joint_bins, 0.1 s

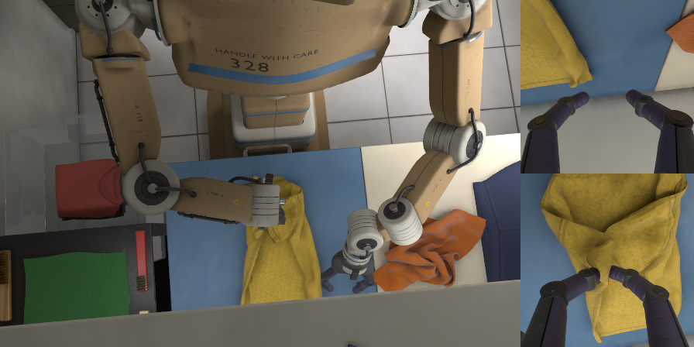R joints 80 -1 -107 82 -69 -17 98, 378 -52 878, 15 3 -99, 27 96 7, 0, tips 0 -10 145, 0 7 144. L joints 49 15 -56 76 -45 -59 -1, 556 119 915, 58 -9 -81, 16 99 0, 44, tips 0 31 146, 0 -30 147. Torso joints 595. Base. Camera 395 -70 1972, -12 1 -99, 8 100 0

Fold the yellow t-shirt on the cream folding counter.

124 126 129 122 129 126 131 0 128 128 128 128 128 128 128 128 128 128 128 128 128 90 128 128 128 128 128 128 128 128 128 128
